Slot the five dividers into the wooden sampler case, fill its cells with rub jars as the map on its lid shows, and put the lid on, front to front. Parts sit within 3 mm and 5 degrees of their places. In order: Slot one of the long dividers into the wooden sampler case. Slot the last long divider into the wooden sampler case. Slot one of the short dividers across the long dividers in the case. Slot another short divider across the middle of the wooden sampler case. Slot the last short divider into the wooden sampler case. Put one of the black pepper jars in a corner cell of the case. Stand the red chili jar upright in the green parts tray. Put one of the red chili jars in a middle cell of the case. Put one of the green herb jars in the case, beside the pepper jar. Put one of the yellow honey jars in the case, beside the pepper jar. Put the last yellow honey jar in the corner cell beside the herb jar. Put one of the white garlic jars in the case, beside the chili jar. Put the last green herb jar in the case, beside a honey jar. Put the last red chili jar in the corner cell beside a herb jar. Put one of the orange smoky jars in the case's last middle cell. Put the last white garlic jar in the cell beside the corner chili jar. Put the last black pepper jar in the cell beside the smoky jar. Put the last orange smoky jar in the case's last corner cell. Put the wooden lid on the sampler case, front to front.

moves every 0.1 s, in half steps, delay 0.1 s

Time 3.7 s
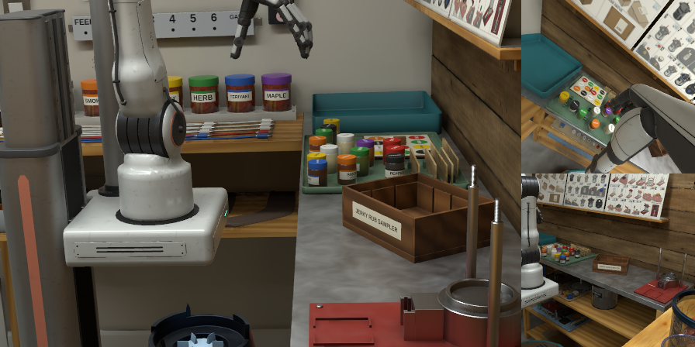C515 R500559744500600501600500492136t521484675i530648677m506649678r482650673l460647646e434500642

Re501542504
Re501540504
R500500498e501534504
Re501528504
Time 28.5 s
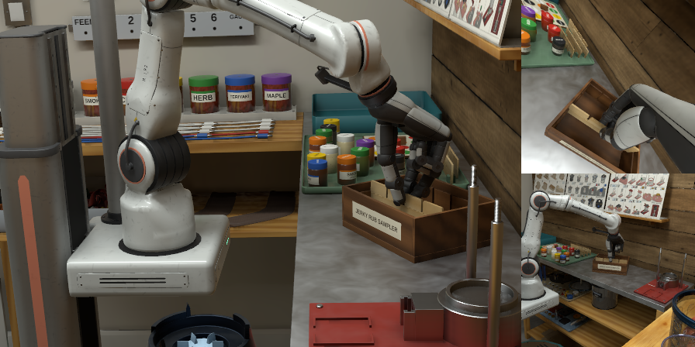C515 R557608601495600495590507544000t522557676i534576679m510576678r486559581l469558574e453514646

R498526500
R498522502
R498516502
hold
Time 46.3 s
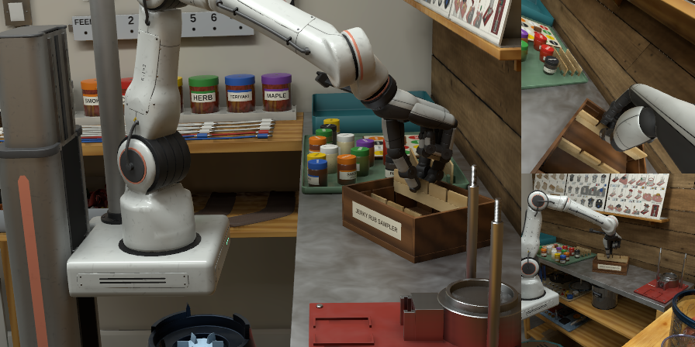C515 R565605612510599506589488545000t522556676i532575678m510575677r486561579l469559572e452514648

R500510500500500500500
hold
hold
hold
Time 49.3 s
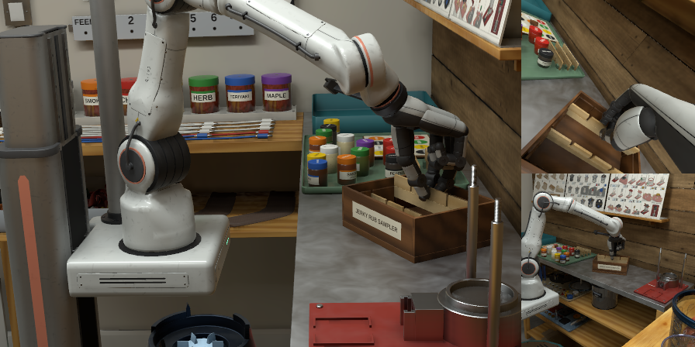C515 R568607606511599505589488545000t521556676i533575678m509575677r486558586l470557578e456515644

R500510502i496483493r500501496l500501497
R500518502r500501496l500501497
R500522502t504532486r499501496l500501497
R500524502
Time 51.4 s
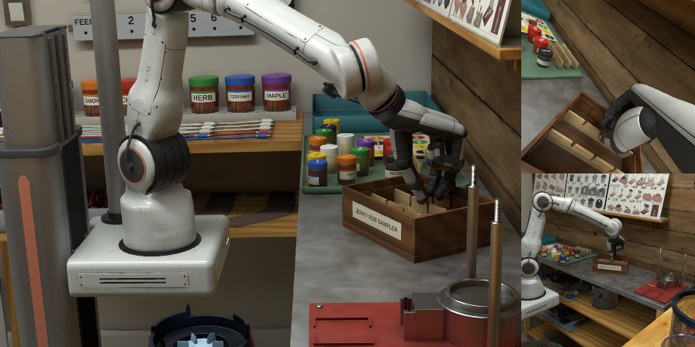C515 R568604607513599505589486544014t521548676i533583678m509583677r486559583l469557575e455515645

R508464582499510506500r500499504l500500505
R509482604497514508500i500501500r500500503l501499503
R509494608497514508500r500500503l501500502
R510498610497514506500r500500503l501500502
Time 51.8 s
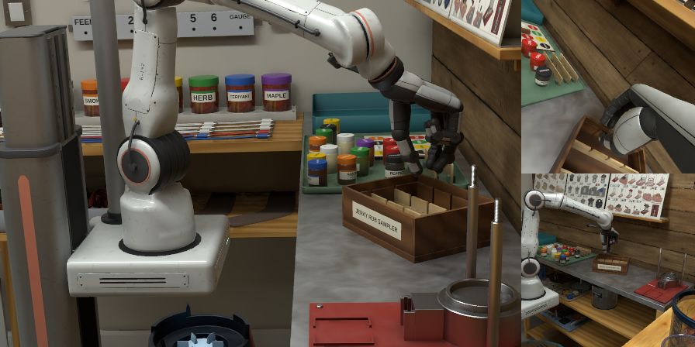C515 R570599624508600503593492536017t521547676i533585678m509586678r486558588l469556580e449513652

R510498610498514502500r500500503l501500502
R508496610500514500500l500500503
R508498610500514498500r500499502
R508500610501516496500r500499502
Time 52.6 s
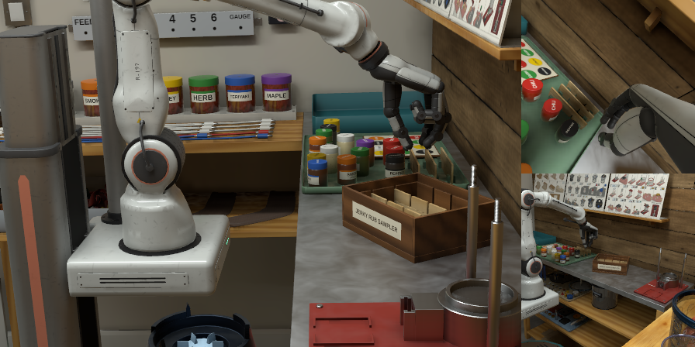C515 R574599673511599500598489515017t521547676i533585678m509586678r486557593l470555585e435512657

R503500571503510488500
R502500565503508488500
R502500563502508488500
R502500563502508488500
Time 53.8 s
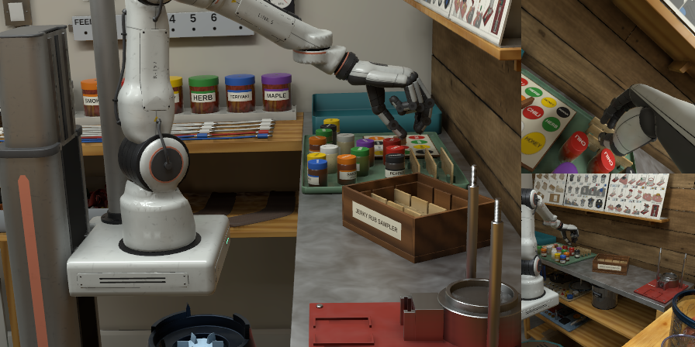C515 R578603713535594498593465497017t521547676i533585678m509586678r486557593l470555585e443512660

R498512498
R499504496500500500500
hold
hold
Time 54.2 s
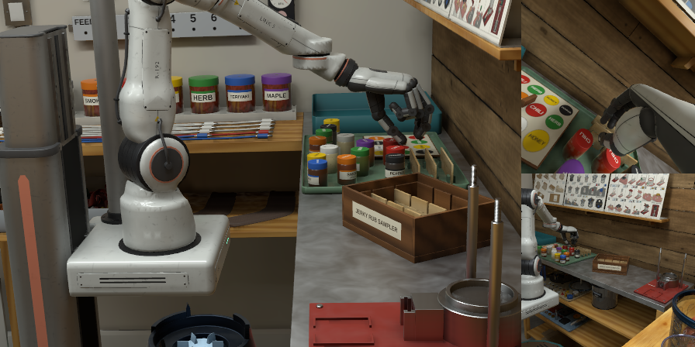C515 R578606713536593498593464496017t521547676i533585678m509586678r486557593l470555585e444513661

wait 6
R499498496
hold
hold
hold
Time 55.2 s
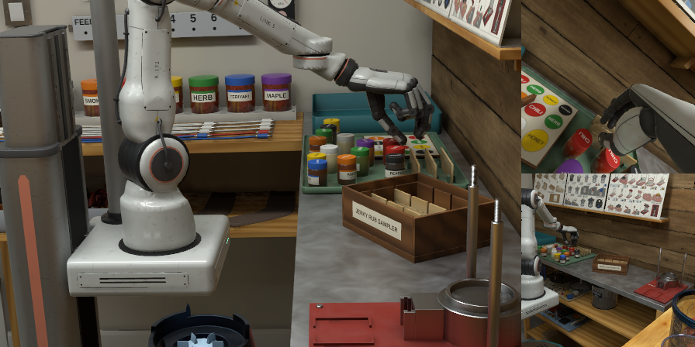C515 R578606712536593498593464496017t521547676i533585678m509586678r486557593l470555585e444513660

R500506500
R502514500
R502524500
R502530498
R500534498500502498500
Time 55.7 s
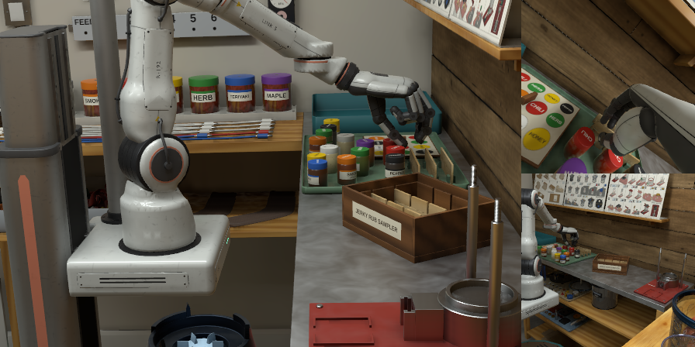C515 R578609713535593498593465496017t521547676i533585678m509586678r486557593l470555585e446513662

R500530498
R498518500
R498510498
hold
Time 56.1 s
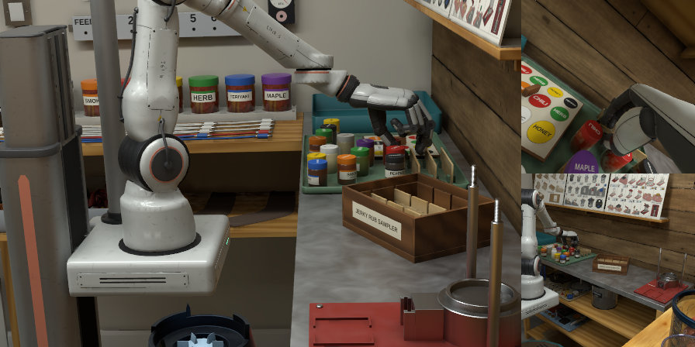C515 R578615713536593497593464496017t521547676i533585678m509586678r486557593l470555585e449513664

hold
hold
Rt500504500i500496500m500495500
R498500500
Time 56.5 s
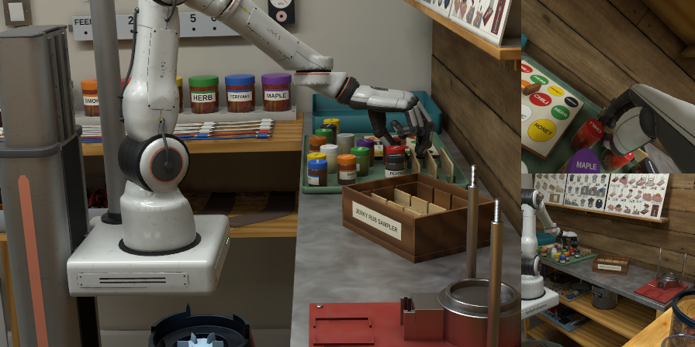C515 R578616713536593497593464496016t521548676i533585678m509585678r486557593l470555585e449513664

Rt500504500i500495500m500495500
Rt500504500i500495500m500495500
Ri500495500m500495500
Rt500504500i500495500m500494500
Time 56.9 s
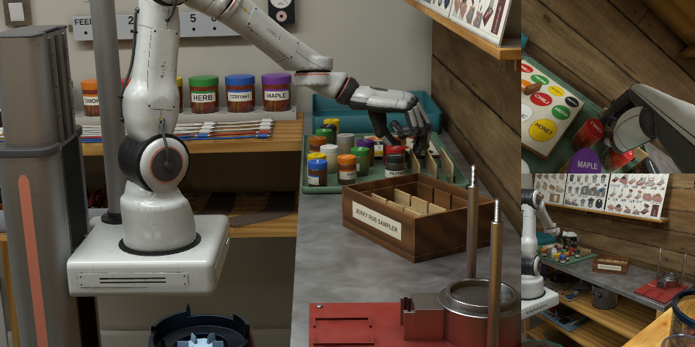C515 R578616713536593497593464496004t521553676i533578678m509578678r486557593l470555585e449513664

Rt500501500i500495500
Rt501506498i500497499m499497498l500500499
Rt502519493i498492496m499492495r500500497l500501497
R500498498t504531487i497487494m498487492r500500496l501501496
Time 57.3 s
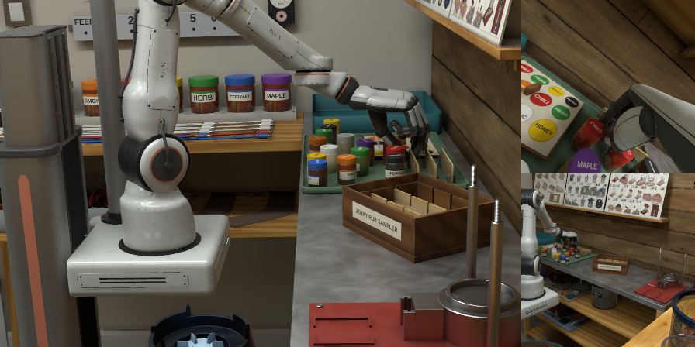C515 R578616713536593497593464496001t521553676i534576678m509576678r486557593l470555584e449513664

R500488498t504533486i496486493m499485492r500500496
R500474498i496485494r500500496l501501496
R500450498m499485492r500500496
R501432496r500501496l501501497
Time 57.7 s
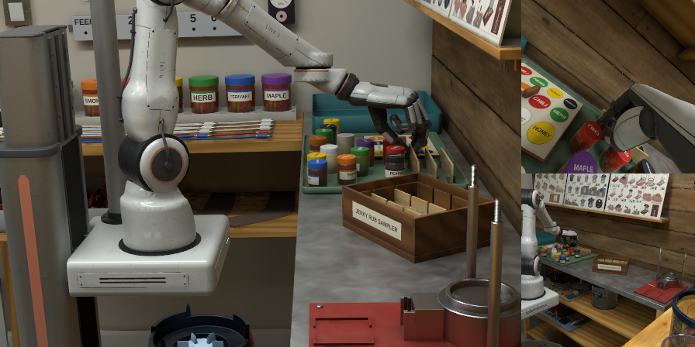C515 R578611713536593498593464496000t521556676i533576678m510575677r486557587l470557579e447513662

R499418494r500501496l500501497
R496418485500504500500
R493430459498514500500r500501496l500501497
R491452428498524500500
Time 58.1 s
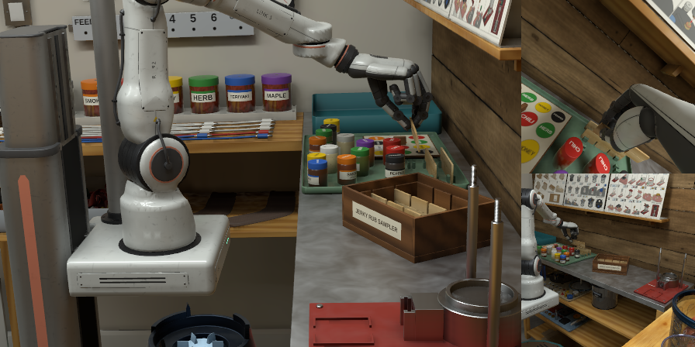C515 R578594709536593495593463491000t521556676i532575678m510575677r486558583l469558575e440512658

R489476408498532498500r500501497l500501497
R488494400496536498500r499502498
R487502398496538498500
R487500396496538498500
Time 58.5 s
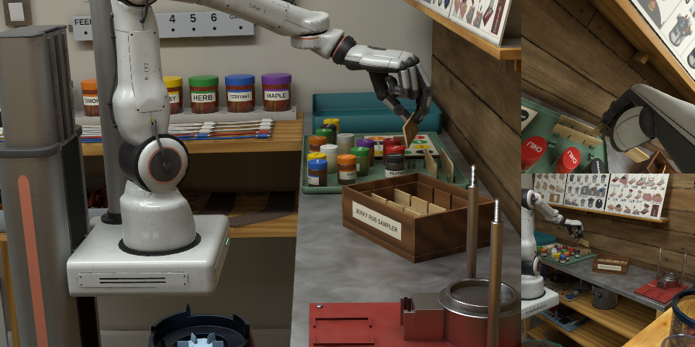C515 R576591688536592486587462469000t521556676i532575678m510575677r486560580l469559573e435512655

R487500396496538498500r500501499
R489500396494538497500
R489502396494538499500
R489502396496538499500
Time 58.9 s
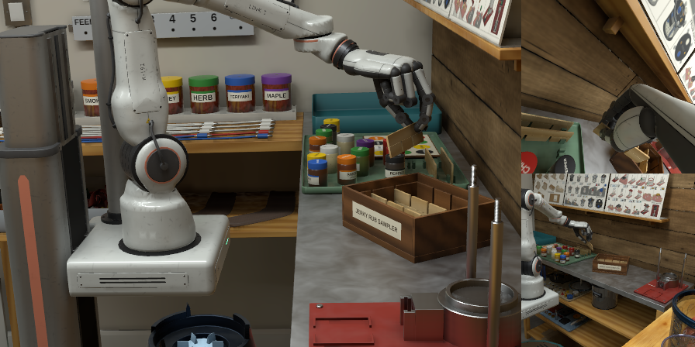C515 R573591665531592475575460447000t521556676i532575678m510575677r486561580l469559572e434512656

R491500396494538497500
R491498396494538497500
R491500398494538497500
R490502402494536497500
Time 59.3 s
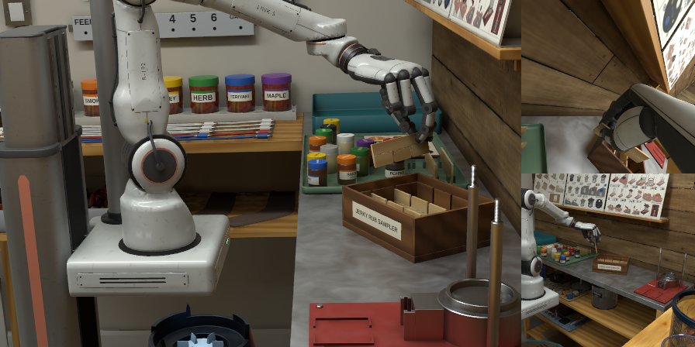C515 R571591642525591466557458430000t521556676i532575678m510575677r486561580l469559572e438512657

R491504412494532497500
R491506424494528497500
R493514445496520499500
R497520463496514499500
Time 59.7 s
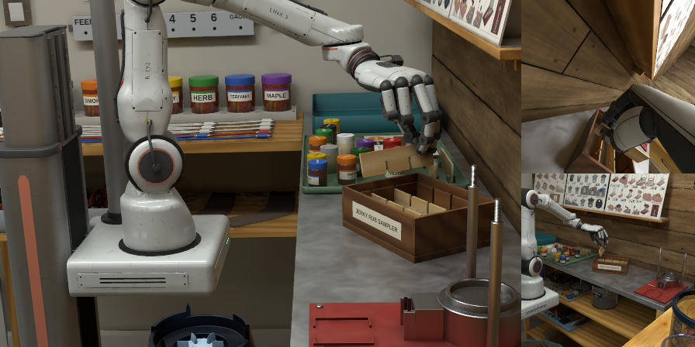C515 R569593626518590461542457420000t521556676i532575678m510575677r486561580l469559572e443512658

R499520480
R499516494
hold
Rt503531487
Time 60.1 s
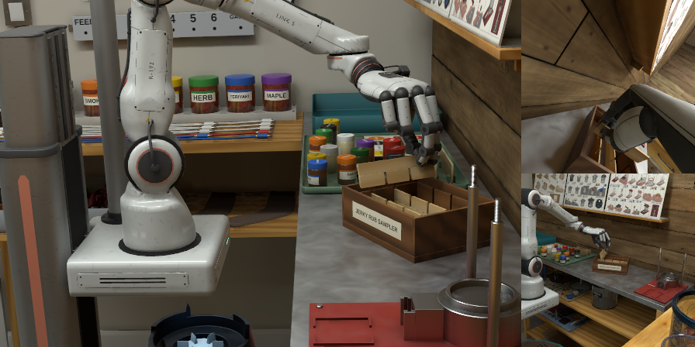C515 R569596623517589459540455420000t521556676i532575678m510575677r486561580l469559572e446513659

hold
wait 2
R500506502492496501500
R499512504484492500500
R499514504488494500500
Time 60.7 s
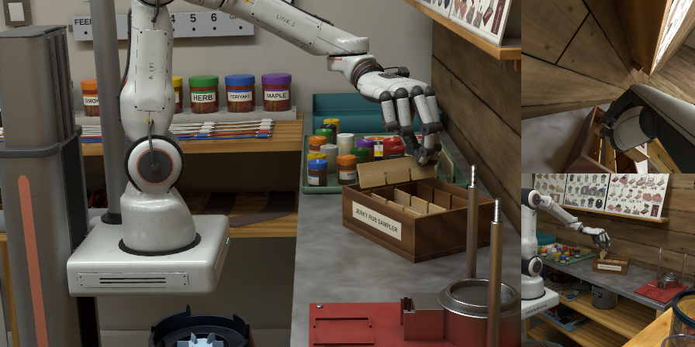C515 R569597623518588455541452423000t521556676i532575678m510575677r486561580l469559572e447513659

R500510500496498501500
R502506500
R504502502
hold
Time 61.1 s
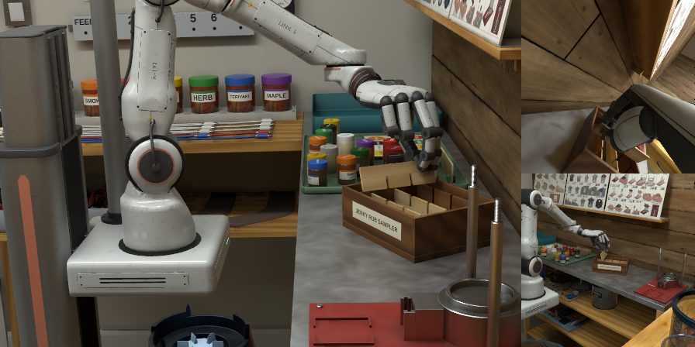C515 R569599624518586452543449425000t521556676i532575678m510575677r486561580l469559572e449513659

R500500498500498498500
R496502498502498496500
R496502498503500494500
R496506498503500494500
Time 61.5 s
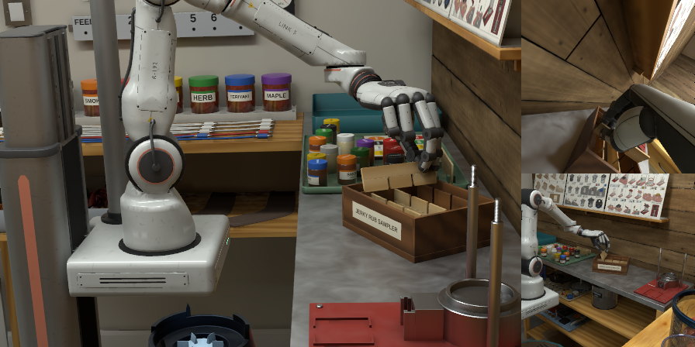C515 R570600624520586453543449425000t521556676i532575678m510575677r486561580l469559572e448513659

R494510497502500496500
R496508498
hold
hold
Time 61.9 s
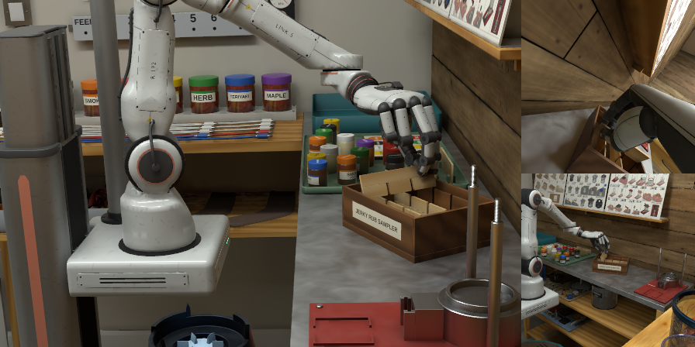C515 R569601624522586454541449424000t521556676i532575678m510575677r486561580l469559572e447513659

hold
hold
R498504500
R498506500502502498500t502531487m498486493
R498506500
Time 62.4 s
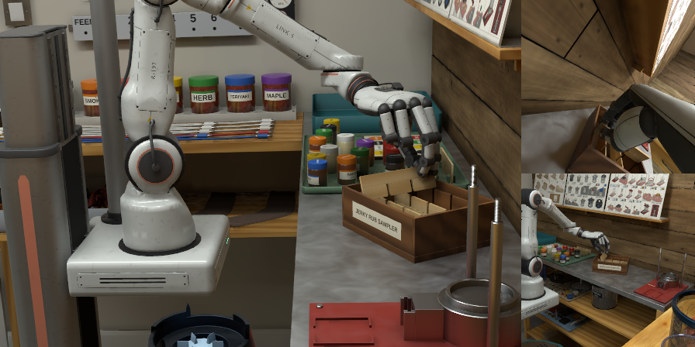C515 R569602624522586454541449424000t521556676i532575678m510575677r486561580l469559572e448513659

R498504502
R498506502500502502500
R498506502
R498504502504498502500
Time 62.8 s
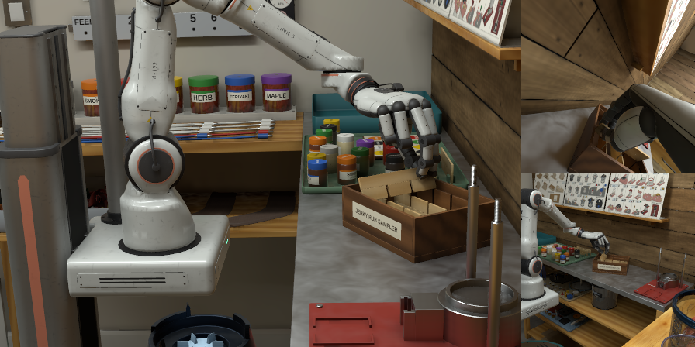C515 R569603624521586454540450423000t521556676i532575678m509575677r486561580l469559572e449513659

R496504499508494503500
R501502494515498506500
R503502488521506511500
R506504485523504513500
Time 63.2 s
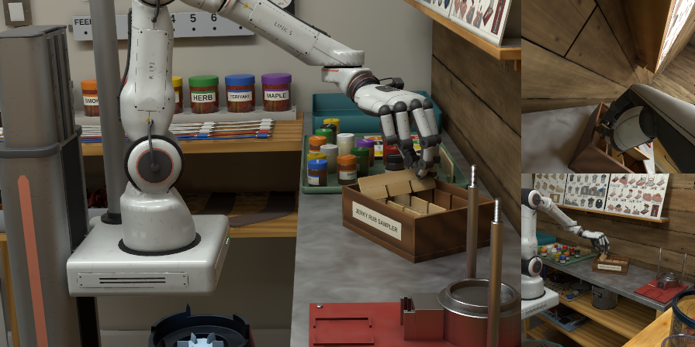C515 R569602624518591463542459419000t521556676i532575678m509575677r486561580l469559572e447513659

R506506485523498511500
R502508488515498506500
R501510494508498503500
R498510498
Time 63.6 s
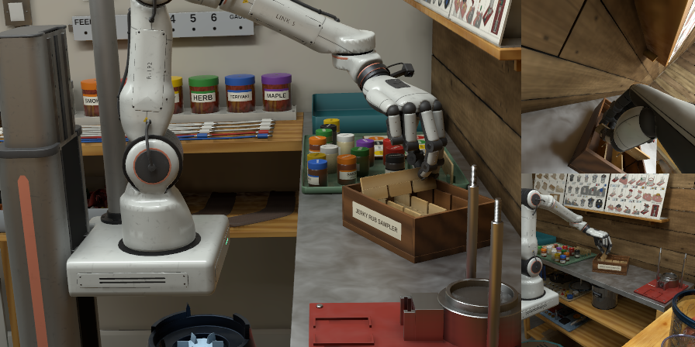C515 R570602623513595474545470416000t521556676i532575678m509575677r486561580l469559572e446513658

hold
hold
R498504498500500502500
R498498500498502504500
R497498506488504498500
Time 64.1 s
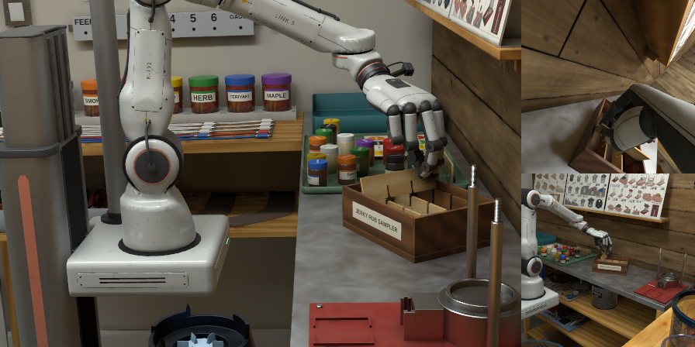C515 R570602623513596474545471416000t521556676i532575678m509575677r486561580l469559572e446513658

R495498509479504491500
R495498507483502492500
hold
hold
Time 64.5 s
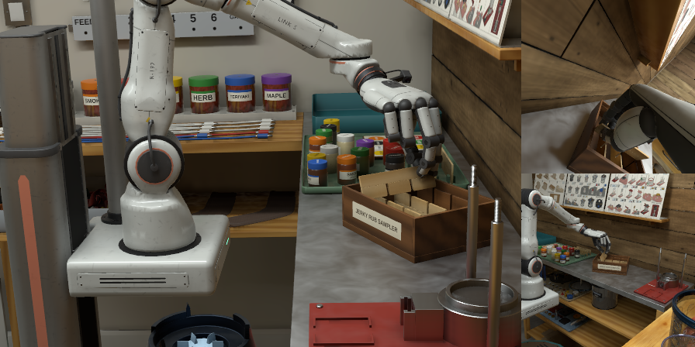C515 R569601624516592463542460418000t521556676i532575678m509575677r486561580l469559572e447513659

hold
hold
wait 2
R500502500
R498504502502500498500
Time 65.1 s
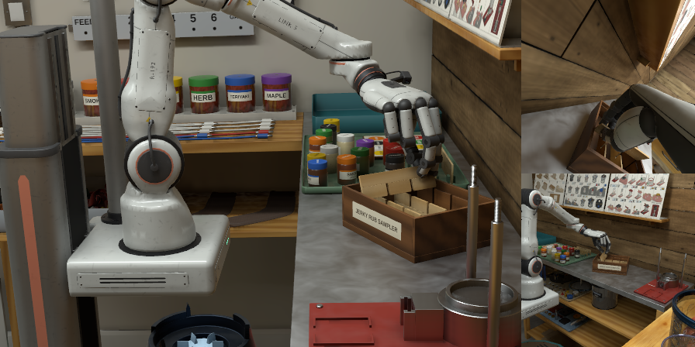C515 R569602624516592463542460418000t521556676i532575678m509575677r486561580l469559572e448513659

R498504504
R498502502
R498502502500504500500
R498504504
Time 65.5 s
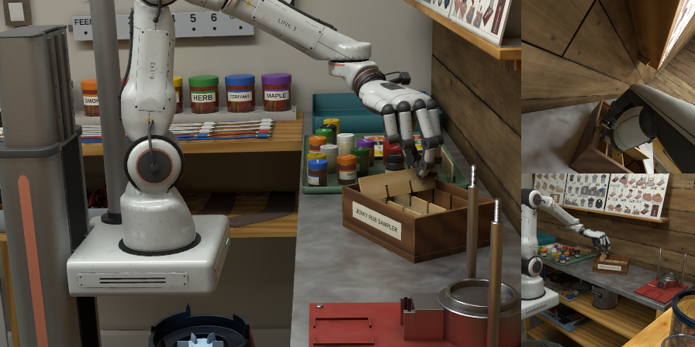C515 R569603624516592464540460418000t521556676i532575678m509575677r486561580l469559572e448513659

R498502504504498502500
R496502499507494505500
R501500494513498508500
R505500489519504508500
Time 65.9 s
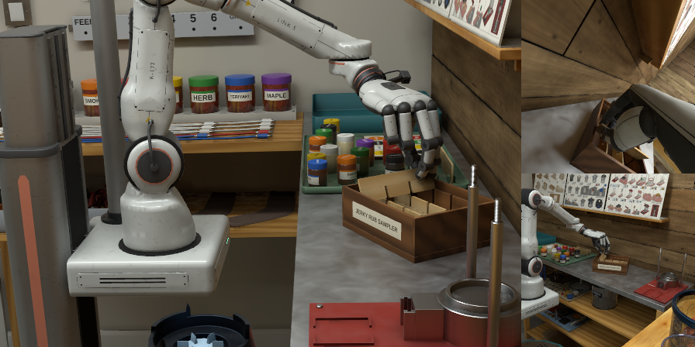C515 R569603625514594468543466416000t521556676i532575678m509575677r486561580l469559572e447513658

R506500485525504511500
R504500486525500511500
R503500490515498506500
hold
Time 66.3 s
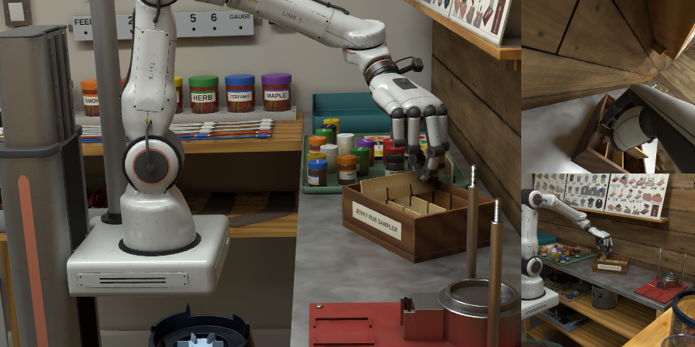C515 R570604623506598483544482412000t520556676i532575678m509575677r486561580l469559572e449513658

hold
hold
hold
R498498498502500500500t501531487i498486494
R498498498504500501500
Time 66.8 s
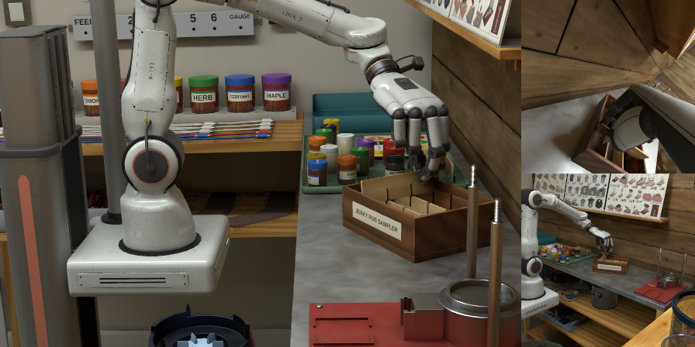C515 R570603623506598483544482412000t520556676i532575678m509575677r486561580l469559572e448513658

R501500496506500503500
R501500496506500503500
R501500496506500503500
R501500496506500501500
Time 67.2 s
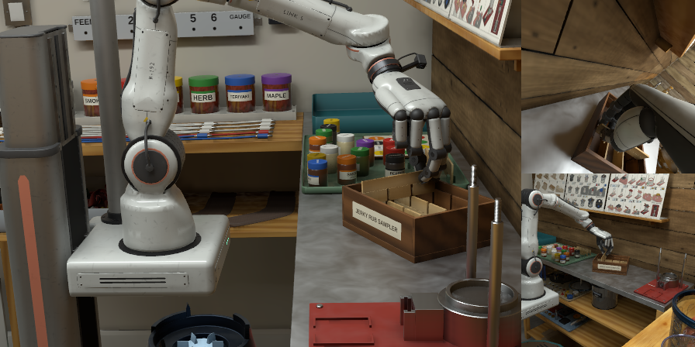C515 R570604622505599487544487411000t520556676i533575677m509575677r486561580l469559572e449513657

R501500496506500501500
R500500498506500501500
R500500498506500503500
R501502496506500503500
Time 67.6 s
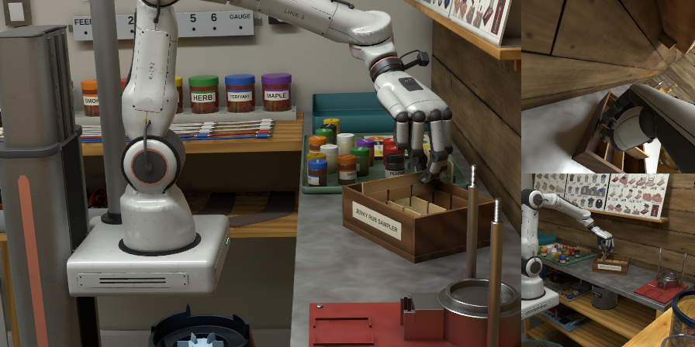C515 R570604622503600492544491411000t520556676i533575677m509575677r486561580l469559572e450513657

R501504496506498503500
R501504496506498501500
R500508498504500501500
R500512500
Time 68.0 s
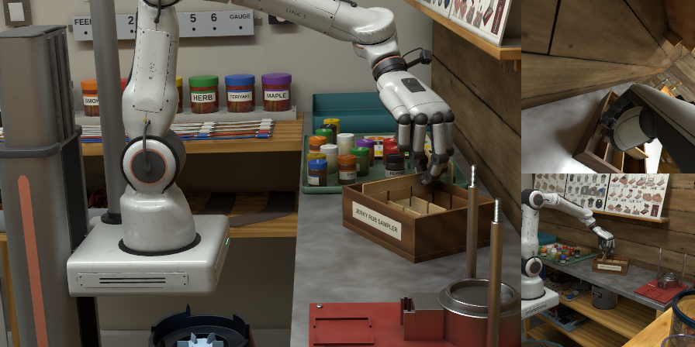C515 R571604621502600496545496411000t520556676i533574677m509575677r486561580l469559572e450513657

R500512500i497487495m499487494
hold
hold
hold
